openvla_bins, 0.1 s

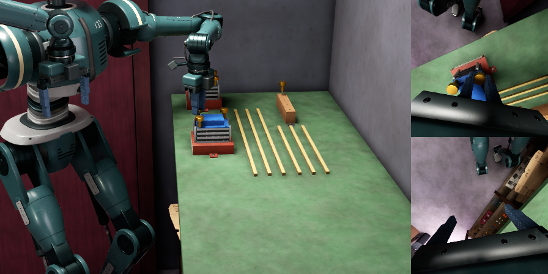R -350 -79 1639, 0 92 39, 65 -30 70, 110. L -22 -85 2009, -2 91 41, 53 -35 78, 23. Base. Camera 1623, 0 -92 -39

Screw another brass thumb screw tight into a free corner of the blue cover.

128 128 128 128 128 128 255 128 128 128 128 167 146 26 128 128 128
